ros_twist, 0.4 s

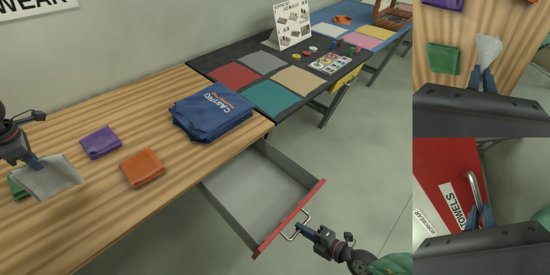R 390 -357 686, 68 56 -47, -36 -30 -88, 12. L 472 500 996, 0 0 -100, -77 -64 -1, 10. Base. Head 0 48. Camera 134 1 1493, 67 0 -75, 0 -100 0

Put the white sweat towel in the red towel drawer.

right_twist: {linear: {x: 0.000, y: 0.000, z: 0.000}, angular: {x: 0.00, y: 0.00, z: 0.00}}
right_gripper: {position: 0.000}
left_twist: {linear: {x: 0.070, y: -0.163, z: 0.020}, angular: {x: -0.01, y: 0.00, z: 0.00}}
left_gripper: {position: 0.006}
cmd_vel: {linear: {x: 0.000, y: 0.000}, angular: {z: 0.000}}
head: {pan: 0.00, tilt: 0.00}
